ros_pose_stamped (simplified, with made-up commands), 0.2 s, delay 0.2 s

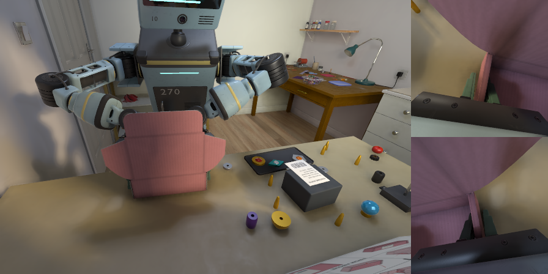R 586 -152 25, 53 0 -85, 7 -100 5, 18. L 565 76 23, 51 8 -86, 9 -100 -4, 18. Base. Camera 1083 19 476, -86 10 -49, 10 99 2
right_pose: {position: {x: 0.5861, y: -0.1519, z: 0.0247}, orientation: {x: 0.961, y: 0.043, z: 0.274, w: 0.014}}
right_gripper: {position: 0.0177}
left_pose: {position: {x: 0.5653, y: 0.0763, z: 0.0230}, orientation: {x: -0.963, y: -0.036, z: -0.266, w: 0.033}}
left_gripper: {position: 0.0179}
base: {forward: 0.0000, left: 0.0000, turn_left: 0.000}

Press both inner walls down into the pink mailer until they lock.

right_pose: {position: {x: 0.5844, y: -0.1496, z: 0.0297}, orientation: {x: 0.958, y: 0.039, z: 0.284, w: -0.002}}
right_gripper: {position: 0.0227}
left_pose: {position: {x: 0.5665, y: 0.0774, z: 0.0273}, orientation: {x: -0.958, y: -0.042, z: -0.283, w: 0.019}}
left_gripper: {position: 0.0208}
